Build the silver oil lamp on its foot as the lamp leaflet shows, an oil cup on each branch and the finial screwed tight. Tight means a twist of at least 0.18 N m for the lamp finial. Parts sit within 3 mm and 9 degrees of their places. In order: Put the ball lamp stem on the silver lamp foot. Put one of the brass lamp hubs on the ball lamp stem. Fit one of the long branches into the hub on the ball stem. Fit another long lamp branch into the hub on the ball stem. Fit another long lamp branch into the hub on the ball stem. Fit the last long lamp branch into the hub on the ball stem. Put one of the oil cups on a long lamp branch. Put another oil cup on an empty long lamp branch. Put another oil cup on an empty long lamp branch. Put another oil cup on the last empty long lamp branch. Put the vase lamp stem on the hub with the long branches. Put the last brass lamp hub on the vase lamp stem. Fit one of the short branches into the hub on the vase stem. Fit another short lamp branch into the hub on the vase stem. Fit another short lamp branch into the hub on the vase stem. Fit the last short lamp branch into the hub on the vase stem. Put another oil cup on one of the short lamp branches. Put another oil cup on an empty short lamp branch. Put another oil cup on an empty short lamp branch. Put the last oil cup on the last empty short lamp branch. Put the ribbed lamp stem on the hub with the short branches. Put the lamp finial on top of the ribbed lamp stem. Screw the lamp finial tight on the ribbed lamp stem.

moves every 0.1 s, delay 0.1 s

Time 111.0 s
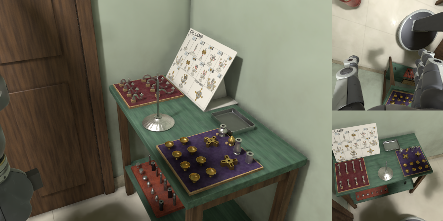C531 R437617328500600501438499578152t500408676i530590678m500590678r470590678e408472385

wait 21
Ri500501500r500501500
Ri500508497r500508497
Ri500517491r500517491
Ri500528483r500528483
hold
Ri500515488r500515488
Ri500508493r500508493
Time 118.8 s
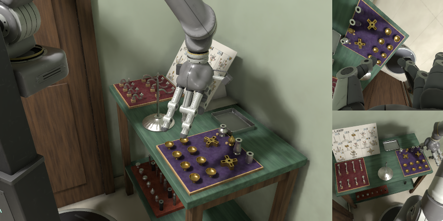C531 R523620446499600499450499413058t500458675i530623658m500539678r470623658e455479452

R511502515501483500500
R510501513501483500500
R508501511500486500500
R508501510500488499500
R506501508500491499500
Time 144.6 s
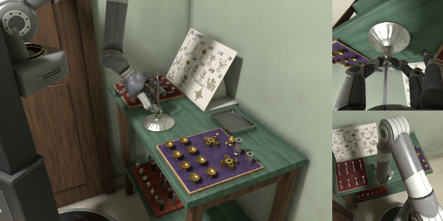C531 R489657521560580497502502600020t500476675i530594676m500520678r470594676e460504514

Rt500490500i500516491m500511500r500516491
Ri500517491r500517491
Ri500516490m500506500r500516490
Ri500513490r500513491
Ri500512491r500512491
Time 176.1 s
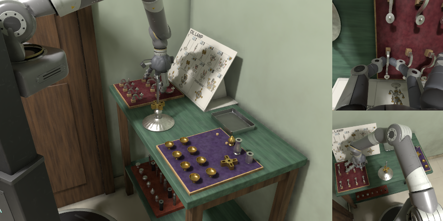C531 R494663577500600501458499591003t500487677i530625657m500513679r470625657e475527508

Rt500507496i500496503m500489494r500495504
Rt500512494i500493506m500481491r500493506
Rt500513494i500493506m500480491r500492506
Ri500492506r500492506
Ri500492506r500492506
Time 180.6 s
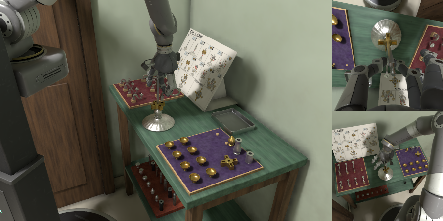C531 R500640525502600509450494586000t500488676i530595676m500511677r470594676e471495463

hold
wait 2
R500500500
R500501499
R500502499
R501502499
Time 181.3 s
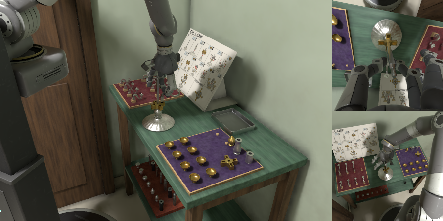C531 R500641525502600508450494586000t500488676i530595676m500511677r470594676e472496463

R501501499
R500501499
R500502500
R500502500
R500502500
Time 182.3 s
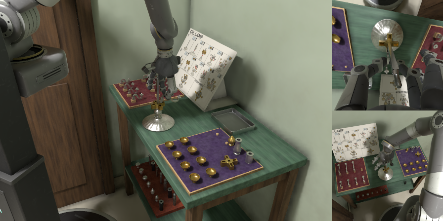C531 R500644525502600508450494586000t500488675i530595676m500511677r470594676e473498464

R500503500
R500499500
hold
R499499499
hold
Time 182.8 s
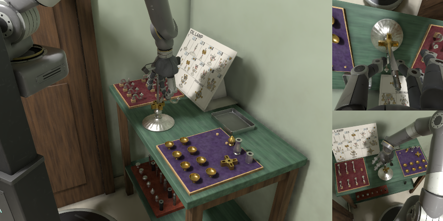C531 R500644525502600508450494586000t500488675i530595676m500511678r470594676e473498464

hold
R500500500
hold
R499498500
R499496500
R499495501
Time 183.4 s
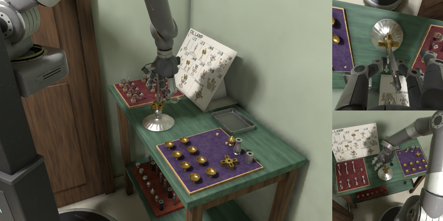C531 R500644525502600508450494586000t500488675i530595676m500511678r470594676e473497464

R499494500
R499494499
R499495499
R498496499
R497497499
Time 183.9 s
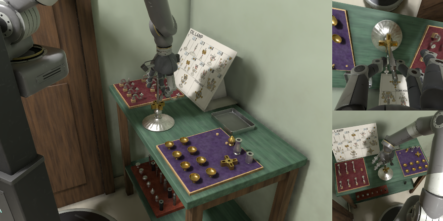C531 R500641524503600508450494586000t500488675i530595676m500512678r470594676e471495463

R497498498
R497498498
R497499498
hold
hold
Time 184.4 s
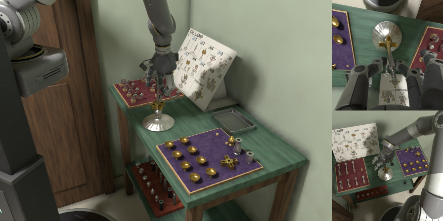C531 R499640524503600509450494586000t500488675i530595676m500512678r470594676e470494463

R499500499
hold
hold
hold
hold
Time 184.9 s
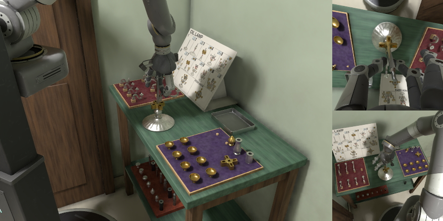C531 R498640524503600509450494586000t500488675i530595676m500512678r470594676e470494463

R498500500
hold
R498499499
R499499499
hold
hold
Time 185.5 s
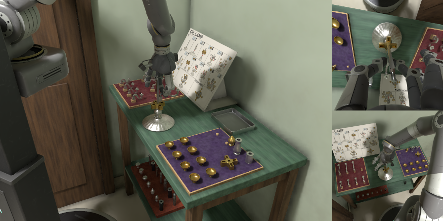C531 R498640523503600509450494586000t500488675i530595676m500512678r470594676e470494463

R500500501t500514493m500477488r500501500
R501500501t500518491m500471484
R503500502t500519491m500470484
R504500503r500499500
R504500503
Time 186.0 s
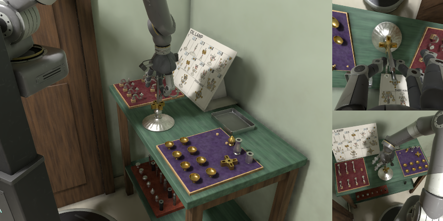C531 R499640524503600508450494586000t500488675i530595676m500511677r470596676e471494463

R503500502
R502501501
R501502501
hold
R500501500
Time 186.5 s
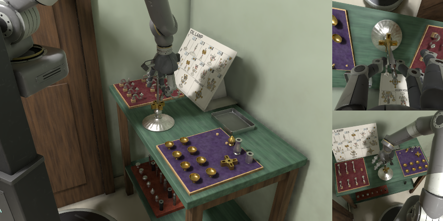C531 R500641525502600508450494586000t500488675i530595676m500511677r470594676e472496464

hold
hold
hold
R500499500
R500499500501500499500
hold
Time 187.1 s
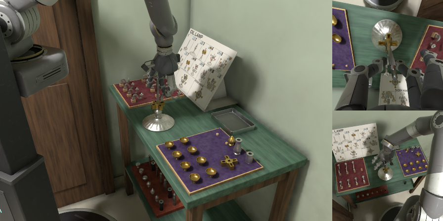C531 R500641525503600509450494586000t500488675i530595676m500511677r470594676e472496464

R500500500501500499500
R501500500502500498500
R501499500
R500499500501500499500
R500500500501500499500
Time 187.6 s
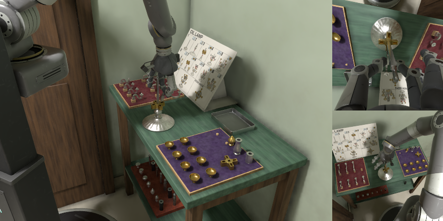C531 R501641525505599511450493586000t500488675i530595676m500511677r470594676e471495463

R500501500501500499500
hold
R500501501
hold
Rm500470483
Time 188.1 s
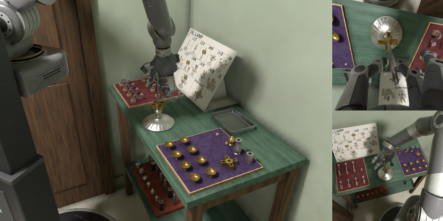C531 R501641525506599512450493586000t500488675i530595676m500511677r470594676e471494464

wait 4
R500500500
R500501500
R500502500
hold
R499501500
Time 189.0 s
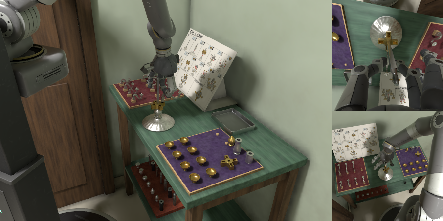C531 R501642525506599512450493586000t500488675i530595676m500511677r470594676e471495464

hold
R500501500
hold
R500501500
hold
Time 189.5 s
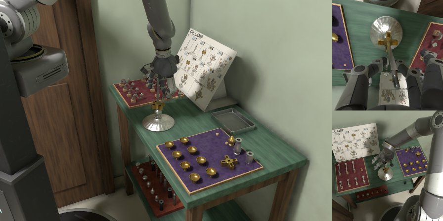C531 R501643525506599512450493586000t500488675i530595676m500511677r470594676e471495464

hold
R500500500
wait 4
R500501500
hold
R500502500
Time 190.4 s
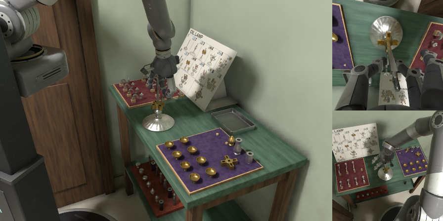C531 R501643525506599512450493586000t500488675i530595676m500511677r470594676e472496465

R500502499500500501500
R500502499
R499502499499500501500
R498502500
R498502501499500502500
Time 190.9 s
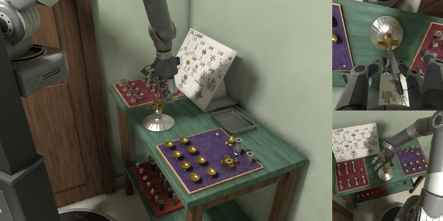C531 R501644525505599512450492586000t500489675i530595676m500511677r470594676e472497464

R498502500
R499502499
R499503499
R499499500
hold
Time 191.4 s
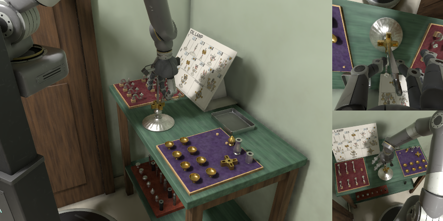C531 R501645525503599511450492586000t500489675i530595676m500511677r470594676e473498464

hold
hold
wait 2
Rt500517492m500471485
R500501499499500502500t500514494m500476488
R500501500497500504500t500512495m500479490
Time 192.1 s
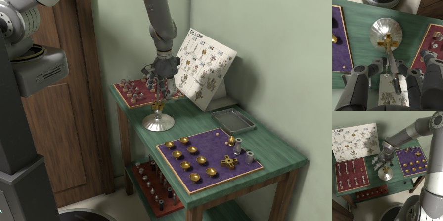C531 R500644525503599511450492586000t500488675i530595676m500511677r470594676e473497464

R500502500497500505500t500511495m500481491
R499503500497500505500t500510496m500483492
R499503500497500505500t500509497m500484493
R498503500497500505500m500485493
R499502500497500505500t500508497
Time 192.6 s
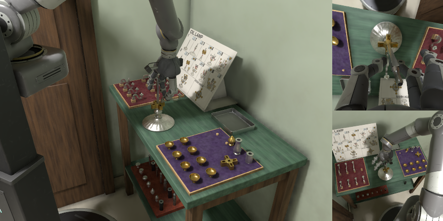C531 R500645525494600505451493587000t500488676i530595676m500511677r470594676e476502464

R499501499498500505500m500486494
R499502499499500503500
R500502500499500502500
R499502500
R499503500
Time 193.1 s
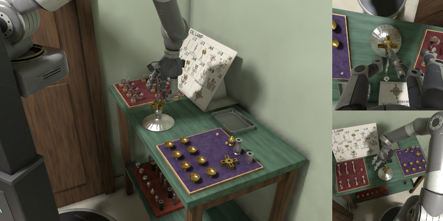C531 R500645525488599502451492587001t500488676i530595676m500511677r470594676e478505464

R499503499
R499503499
hold
R500500500
R499500500
hold
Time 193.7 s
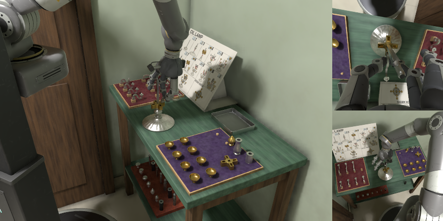C531 R501645525488599502451492587001t500488676i530595676m500511677r470594676e478506464

hold
hold
hold
R499500500t500507497i500506497m500487494r500506497
hold
Ri500506497r500506497
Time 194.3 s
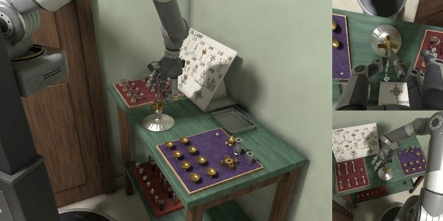C531 R500645525488599502451492587001t500488676i530596676m500511677r470596676e478505464

Ri500506497m500487495r500506497
Ri500506497r500506497
Ri500506497r500506497
Ri500506496r500506496
Ri500506496r500506496
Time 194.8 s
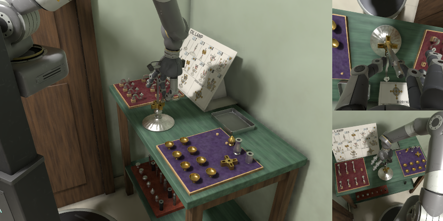C531 R500645525488599502451492587001t500487676i530606671m500511677r470605671e478505464

hold
hold
R499501500t500504499m500493498
Rt500501500i500498501m500499500r500498501
Rt500498500m500501500
Rt500497500m500503500
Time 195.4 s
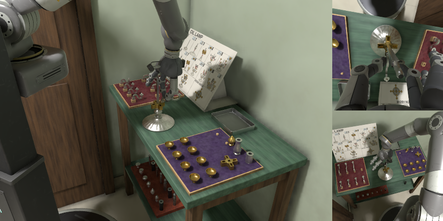C531 R500645525488599502451492587002t500487676i530611667m500512678r470611668e478505464

Rt500496499m500504499
Rt500491500i500504497m500508500r500505497
Rt500490500i500509494m500509500r500510494
Ri500512492r500511492
Ri500510493r500508493
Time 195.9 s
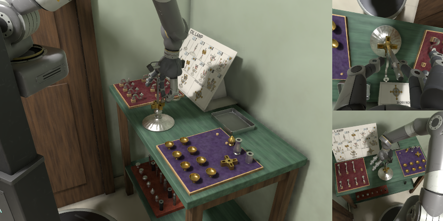C531 R500646525488599502451492587018t500479676i530613665m500520678r470615665e478505464

Ri500505495r500505496
Ri500502498
Ri500502498r500506494
Ri500505496r500505496
Rr500505496
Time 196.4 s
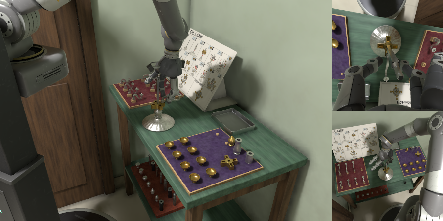C531 R500646525488599502451492587026t500474676i530621660m500523678r470621660e478505464

Ri500502498
R501496500r500502498
R502490501
R502485506499500500500
R499485514i500501499
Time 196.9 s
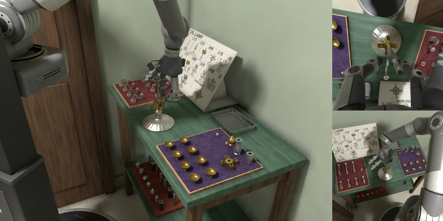C531 R501644525488599502451492587026t500474676i530624657m500523678r470625657e477504464

R497488523498501500500
R495494530497502500500
R495497535497502500500
R494499536497502500500
R494499535497501500500
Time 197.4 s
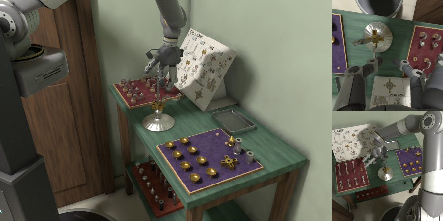C531 R499638539488599499453496588026t500474676i530625657m500523678r470625657e476503475

R495499536497501500500
R494502536498502500500e501515528
R493507535499501501500
R492510533500501501500
R491510533
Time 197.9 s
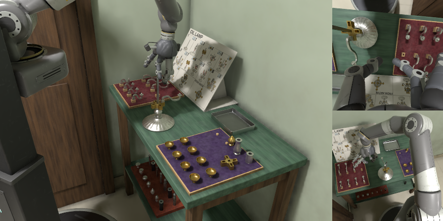C531 R496639558487599494456499590026t500474676i530625657m500523678r470625657e476511491

R491509533500501500500
R492509533
R492510533500500501500
R491511534500501501500
R490514533
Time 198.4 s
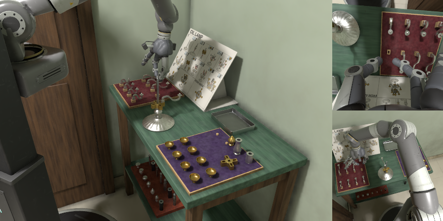C531 R491645577485599493457499590026t500474676i530625657m500523678r470625657e474520506

R490517529500500500500
R493520523500500500500
R497521516
R500518508
R501513503
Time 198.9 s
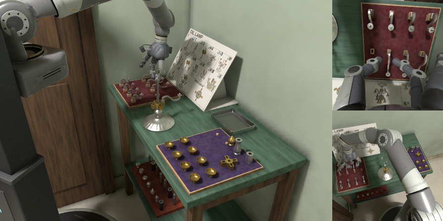C531 R487655591484598493458500591026t500474676i530625657m500523678r470625657e471533519

R501508500
hold
hold
hold
R499501500
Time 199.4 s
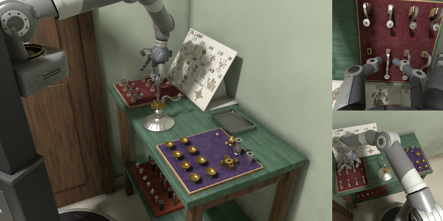C531 R487658592484599493458500591026t500474676i530625657m500523678r470625657e470536520

R499503500
R500505501e502507499
R501505501
R502505501
R501505501
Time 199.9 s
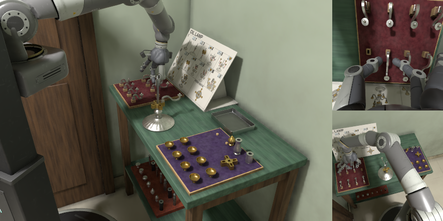C531 R488661592484599493458500591026t500474676i530625657m500523678r470625657e471539520

R500505501
R500504501
R499503501
R499502501
hold
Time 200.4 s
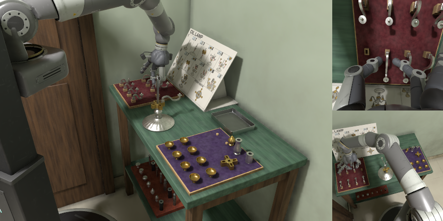C531 R487663593484599493458499591026t500474676i530625657m500523678r470625657e471541521

hold
Rt500505500m500497501
Rt500506500m500496501
Rt500506500m500495500
Rt500506500m500494500
Rt500506500m500494500
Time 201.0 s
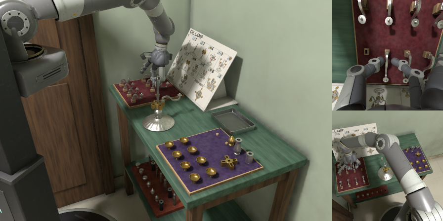C531 R487663593484599493458499591016t500480676i530625657m500519678r470625657e471541521

Rt500506500m500494500
Rt500506500m500494500
Rt500500499m500494500
Rm500494499
Rt500506498i500499501m500493497r500499501
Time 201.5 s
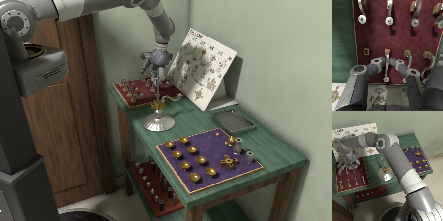C531 R488663593484599493458499591004t500484676i530625657m500511679r470625657e471541521

Rt500515495i500493506m500485492r500494505
Rt500521491m500476486r500493506
Rt500521490i500492506m500473485r500492506
Ri500492506r500492506
R500497500t500519491i500492506r500492506
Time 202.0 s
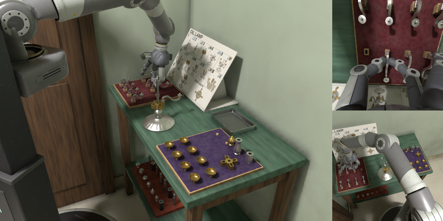C531 R488663592484599493458500591000t500487676i530617663m500510678r470616664e471541521

R500495500i500492505r500492505
R500494501i500492505r500492505
R500494500i500492505r500492505
R500494499i500492505r500492505
R500491499500501500500i500492505r500492504
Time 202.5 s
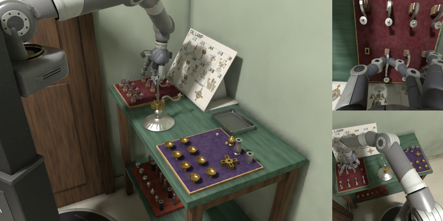C531 R488661593484599493458499591000t500487676i530604672m500510678r470604672e471539520

R499484497500504500500
R497478495500507500500
R494481491500512500500i500499500r500497501
R492486489500516500500
R493489488500518500500
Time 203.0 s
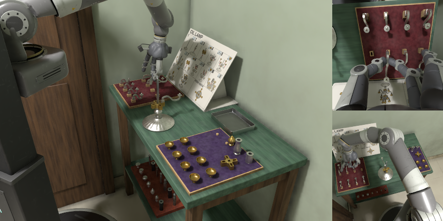C531 R486652590484599496472499596000t500487676i530597676m500510678r470596676e471530516

R494488488500518500500i500498501
R494488488500518500500
R493488489500518500500e502482485
R494489489500518500500
R494490490500518500500
